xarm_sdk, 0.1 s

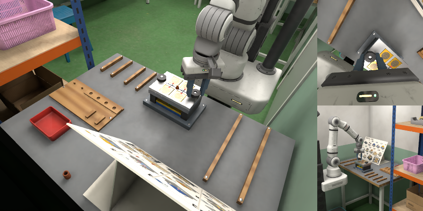R 395 1 115, 0 0 -100, 71 -70 0, 33. Camera 850 153 545, -57 -36 -74, -58 81 6
arm.set_servo_cartesian([395.0, 1.4, 114.7, -180.0, 0.1, 45.6])
arm.set_gripper_position(256)

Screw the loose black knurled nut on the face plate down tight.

arm.set_servo_cartesian([395.1, 1.4, 114.7, -180.0, 0.1, 20.1])
arm.set_gripper_position(0)
